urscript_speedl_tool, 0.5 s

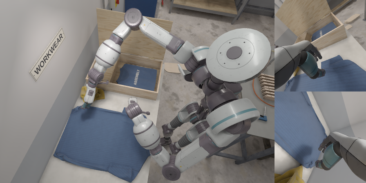R -314 1147 632, -45 89 9, -8 6 -99, 44, tips 21 26 153, 30 91 155, 5 91 154. L 34 1149 581, -8 100 1, 7 2 -100, 46, tips 21 -25 153, 30 -91 155, 6 -91 155. Base. Camera 2146, 5 84 54, 100 -6 0

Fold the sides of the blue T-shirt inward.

speedl(in_tool([-0.050, 0.004, 0.117, -0.01, 0.08, 0.15]), a=5) # right
rq_move(155) # right
set_thumb([0.000, -0.002, 0.000]) # right
set_index([0.000, 0.002, 0.000]) # right
set_middle([0.000, 0.002, 0.000]) # right
speedl(in_tool([0.074, -0.060, 0.111, -0.02, 0.11, 0.26]), a=5) # left
rq_move(152) # left
set_thumb([0.000, 0.004, 0.000]) # left
set_index([0.000, -0.002, 0.000]) # left
set_middle([0.000, -0.002, 0.000]) # left
set_base([0.000, 0.000, 0.000])
